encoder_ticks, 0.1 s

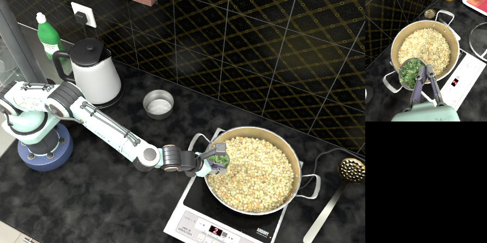R joints -3 50 -4 62 -41 32 155, 568 146 227, 38 52 -76, 84 -54 6, 3. Camera 736 -258 1144, -30 44 -85, 84 55 -2
2019,2619,2008,2757,1585,2415,3814,3

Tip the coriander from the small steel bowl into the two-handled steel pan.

1938,2629,1947,2718,1663,2388,3737,0
